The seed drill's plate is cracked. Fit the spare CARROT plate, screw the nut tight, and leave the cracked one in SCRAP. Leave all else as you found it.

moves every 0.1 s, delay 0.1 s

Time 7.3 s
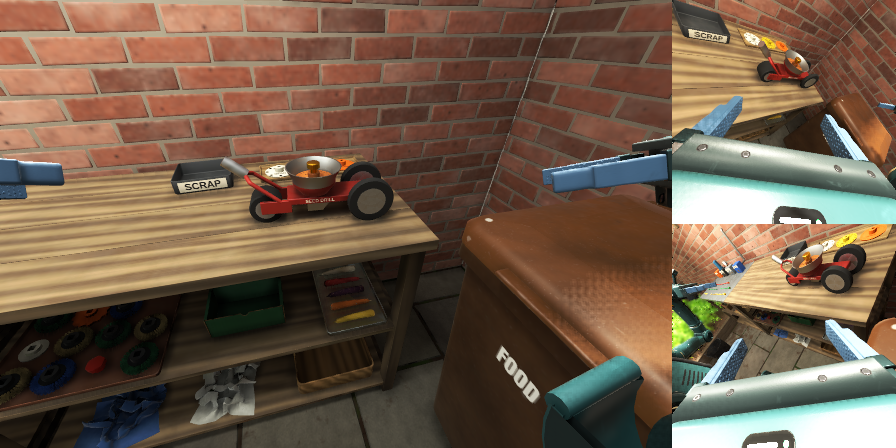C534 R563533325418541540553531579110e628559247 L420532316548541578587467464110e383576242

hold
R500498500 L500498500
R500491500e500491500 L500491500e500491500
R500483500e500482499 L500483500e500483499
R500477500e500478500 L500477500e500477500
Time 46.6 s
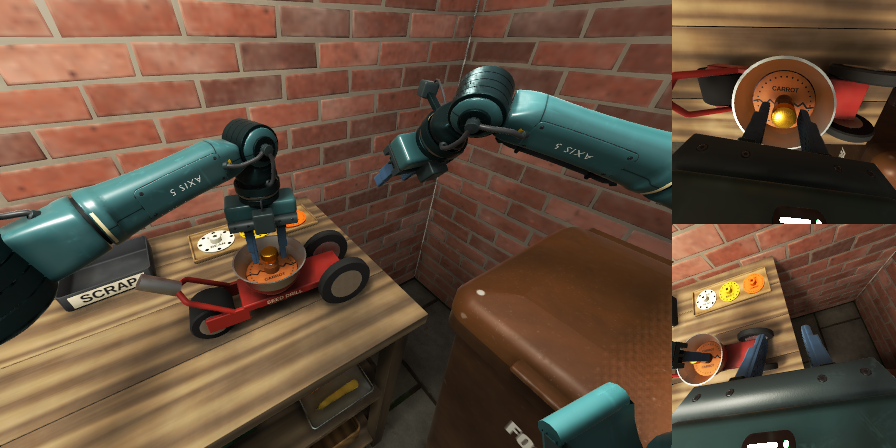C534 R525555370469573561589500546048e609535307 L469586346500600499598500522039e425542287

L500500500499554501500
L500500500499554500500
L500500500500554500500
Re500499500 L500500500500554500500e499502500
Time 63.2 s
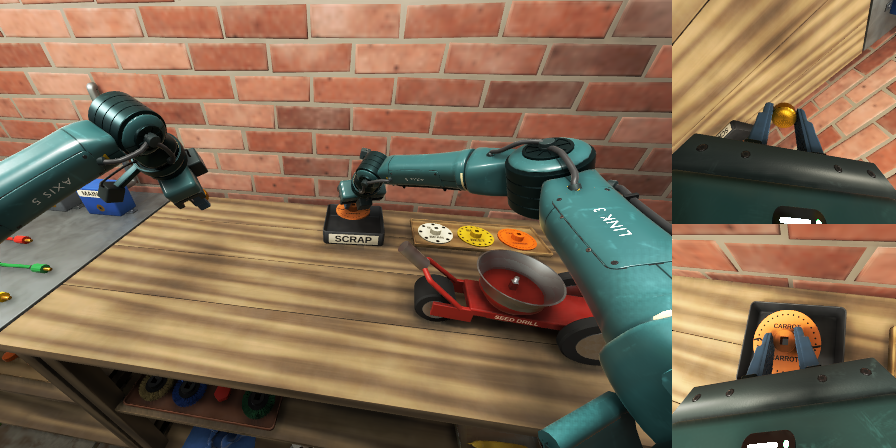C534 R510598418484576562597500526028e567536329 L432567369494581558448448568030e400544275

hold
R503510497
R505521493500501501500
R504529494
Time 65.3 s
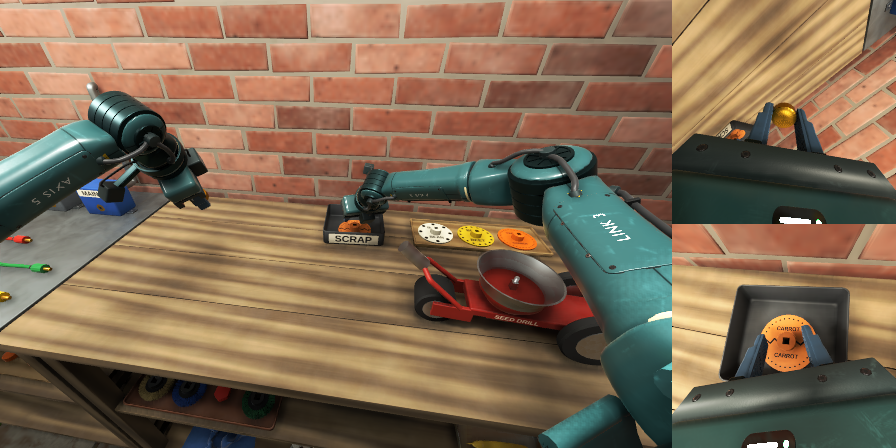C534 R513605415484576563597500525048e571537329 L432567369494581558448448568030e400544275

R547488493499504500500e535490486
R554500494499505500500e536496484
R554503494499505500500e534499483
R555504493499505500500
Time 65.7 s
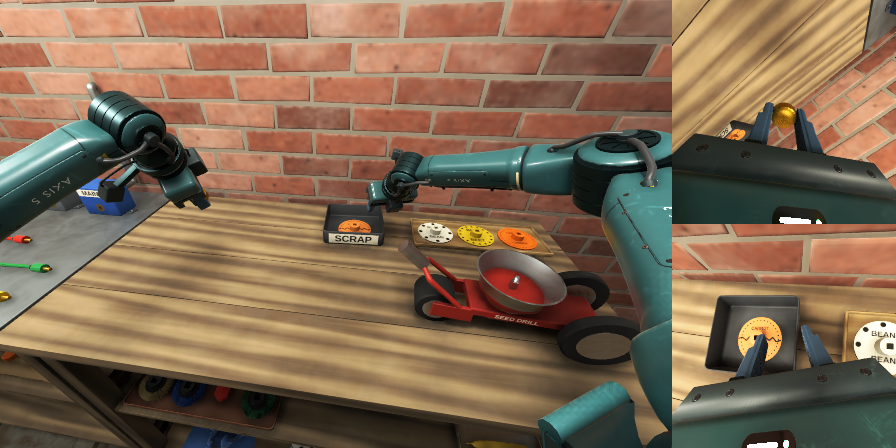C534 R532597412487577563598500519048e586532323 L432567369494581558448448568030e400544275

R555504493500505500500
R555504494500505500500
R555504494499505500500
R555504494499505500500
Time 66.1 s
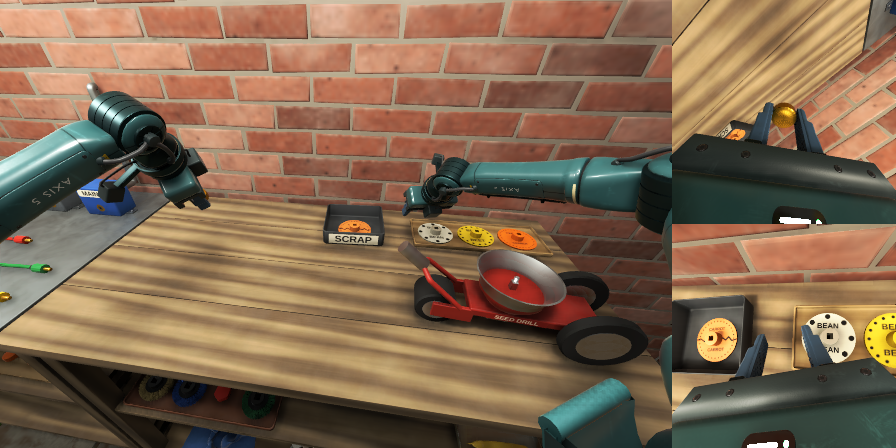C534 R556599410492577563599501512048e600534315 L432567369494581558448448568030e400544275

R555504493499505499500
R555504493499505499500
R555503494500505500500
R555503494500505500500
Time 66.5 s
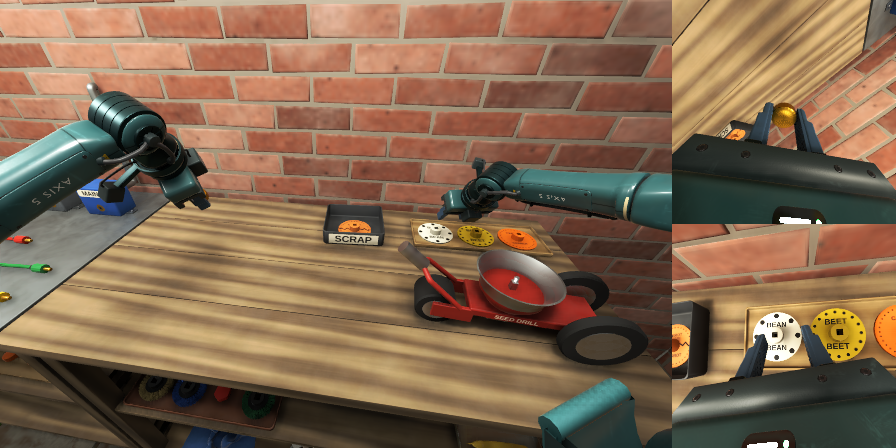C534 R580600407497578563600500504048e610537306 L432567369494581558448448568030e400544275

R555504493499505500500
R554504493499505500500
R554503494499505500500
R550503494500504499500
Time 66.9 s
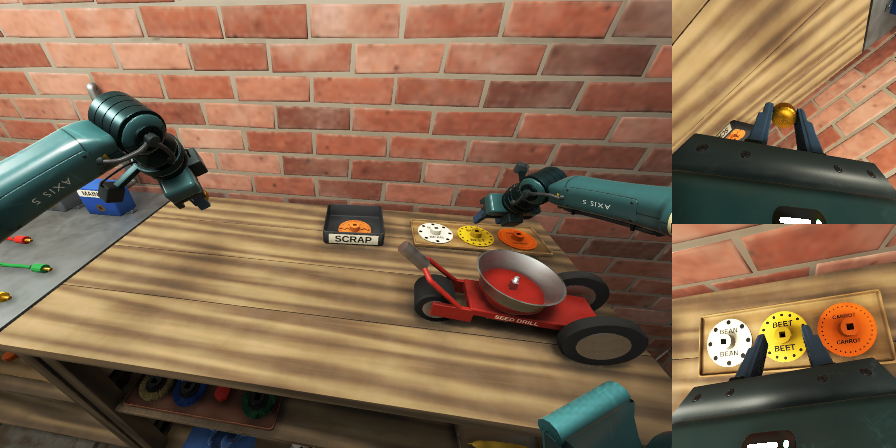C534 R604602405502578562600500497048e616540298 L432567369494581558448448568030e400544275

R542502495500504500500
R530502496500503500500
R518501498
R510500499500501500500
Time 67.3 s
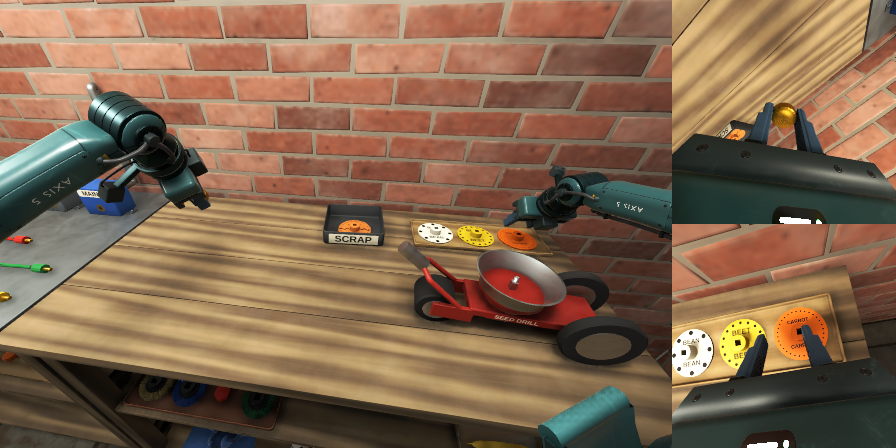C534 R622603403505579561600500491048e618541296 L432567369494581558448448568030e400544275

hold
R501501500
hold
R500500500
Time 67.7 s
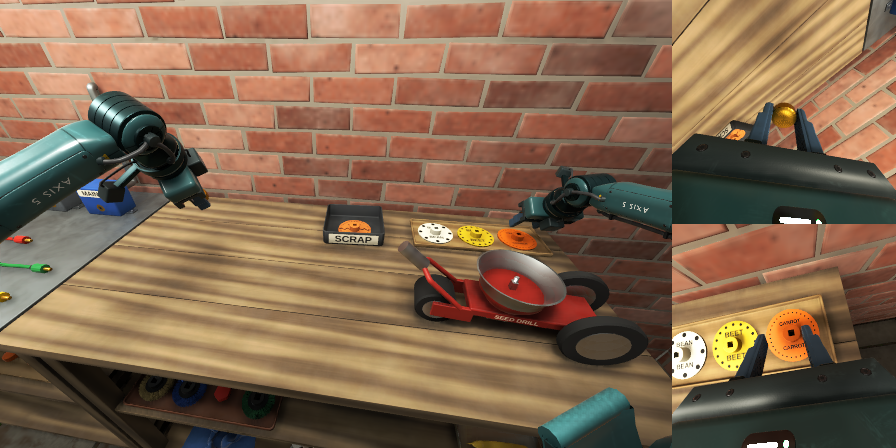C534 R625603403506579561600500490048e618541296 L432567369494581558448448568030e400544275

hold
hold
R503507505500501499496
R506514509
R506520510
